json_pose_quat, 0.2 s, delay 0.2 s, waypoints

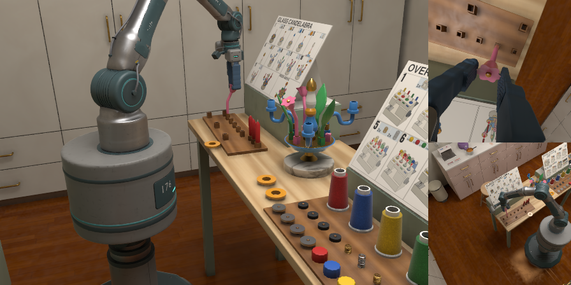R 221 540 906, 2 -1 -100, -54 84 -2, 37. Base. Camera 735 -1112 1330, -32 88 -36, 94 33 -5
{"arm": {"position": [0.221, 0.540, 0.906], "rotation": [0.009, -0.280, 0.960, -0.006], "gripper": 0.037}, "base": [0.000, 0.000, 0.000]}

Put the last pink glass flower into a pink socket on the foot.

{"arm": {"position": [0.225, 0.536, 0.946], "rotation": [-0.001, -0.280, 0.960, -0.004], "gripper": 0.029}}
